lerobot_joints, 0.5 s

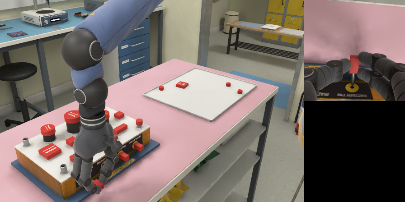R joints 83 0 -111 96 -68 -9 98, 594 209 56, 0 3 -100, 4 100 3, 10, tips 0 -17 176, 15 15 177, -15 15 177. Torso joints 901. Base. Camera 108 608 616, 54 -70 -46, -79 -61 0
{"j1.pos": 83.4, "j2.pos": -0.3, "j3.pos": -111.2, "j4.pos": 95.7, "j5.pos": -68.0, "j6.pos": -9.0, "j7.pos": 97.6, "grip.pos": 6, "thumb_x.pos": 0.0, "thumb_y.pos": -17.0, "thumb_z.pos": 175.9, "index_x.pos": 15.2, "index_y.pos": 15.4, "index_z.pos": 177.5, "middle_x.pos": -15.2, "middle_y.pos": 15.2, "middle_z.pos": 177.4, "t1.pos": 900.9, "forward.pos": 0.0, "left.pos": 0.0, "turn_left.pos": 0.0}

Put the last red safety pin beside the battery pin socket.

{"j1.pos": 83.5, "j2.pos": -0.1, "j3.pos": -111.1, "j4.pos": 93.9, "j5.pos": -67.7, "j6.pos": -8.3, "j7.pos": 95.7, "grip.pos": 0, "thumb_x.pos": 0.0, "thumb_y.pos": 5.2, "thumb_z.pos": 164.9, "index_x.pos": 15.2, "index_y.pos": -1.8, "index_z.pos": 170.2, "middle_x.pos": -15.2, "middle_y.pos": -2.0, "middle_z.pos": 170.1, "t1.pos": 900.9, "forward.pos": 0.0, "left.pos": 0.0, "turn_left.pos": 0.0}
